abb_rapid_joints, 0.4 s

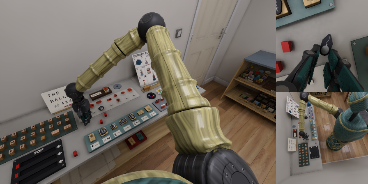R joints 117 28 43 109 106 53 -74, 698 -109 55, 0 0 -100, 66 75 0, 19. Torso joints 629. Base. Head -40 40. Camera 115 -55 683, 59 -49 -64, -64 -77 0
MoveAbsJ [117.5,28.5,43.4,108.8,106.1,53.2,-74.1], vmax, fine, tool0;
g_MoveTo 19.5;
Set_torso [628.7];
Set_base [0.0,0.0,0.0];
Set_head [-39.9,40.1];

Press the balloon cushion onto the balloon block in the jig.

MoveAbsJ [118.4,28.9,43.5,114.9,103.0,52.3,-84.1], vmax, fine, tool0;
g_MoveTo 12.9;
